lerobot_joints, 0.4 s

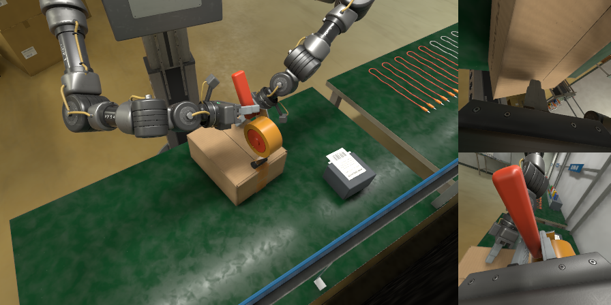R joints 49 9 -46 86 -63 5 12, 495 130 322, -13 94 -30, 83 27 48, 22. L joints 78 44 -117 112 -29 8 -2, 388 136 156, -17 -64 -75, 50 -71 50, 0. Torso joints 862. Base. Camera 1019 -124 875, -57 20 -79, 35 94 -2
{"right_j1.pos": 49.3, "right_j2.pos": 8.6, "right_j3.pos": -45.5, "right_j4.pos": 85.9, "right_j5.pos": -63.2, "right_j6.pos": 4.5, "right_j7.pos": 12.3, "right_grip.pos": 20, "left_j1.pos": 78.3, "left_j2.pos": 43.6, "left_j3.pos": -117.0, "left_j4.pos": 112.2, "left_j5.pos": -28.8, "left_j6.pos": 7.9, "left_j7.pos": -1.7, "left_grip.pos": 0, "t1.pos": 862.4, "forward.pos": 0.0, "left.pos": 0.0, "turn_left.pos": 0.0}

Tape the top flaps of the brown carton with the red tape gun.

{"right_j1.pos": 42.1, "right_j2.pos": 12.5, "right_j3.pos": -44.9, "right_j4.pos": 99.0, "right_j5.pos": -60.4, "right_j6.pos": -0.3, "right_j7.pos": 10.9, "right_grip.pos": 0, "left_j1.pos": 74.9, "left_j2.pos": 46.6, "left_j3.pos": -116.9, "left_j4.pos": 109.1, "left_j5.pos": -25.0, "left_j6.pos": 12.0, "left_j7.pos": -6.0, "left_grip.pos": 0, "t1.pos": 862.3, "forward.pos": 0.0, "left.pos": 0.0, "turn_left.pos": 0.0}
